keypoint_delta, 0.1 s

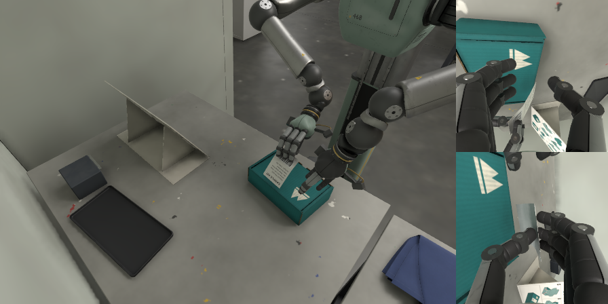R 176 611 583, -52 50 -70, -40 -86 -32, 0, tips 0 -2 142, 23 15 147, 0 11 145, -23 16 147. L 226 622 474, -33 94 8, -73 -20 -65, 45, tips 0 32 145, 23 -30 147, 0 -30 146, -23 -31 147. Base. Camera 1583, -2 71 71, 100 3 0

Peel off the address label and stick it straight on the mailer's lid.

R503502500501501501500501501t500507496i500500500m500491497r500501500 L500500500t500500501i500500500m500500500r500500500 B500500500
